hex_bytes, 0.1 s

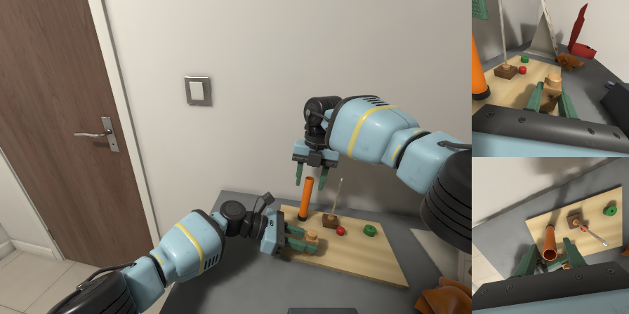R 212 321 476, 0 100 0, 92 0 -39, 50. L 189 415 352, 96 20 -19, -19 0 -98, 28. Base. Camera 466, 0 45 90, 100 0 0

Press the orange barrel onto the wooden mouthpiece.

8087FB802800800800E9A800800800800800800FFF800800800
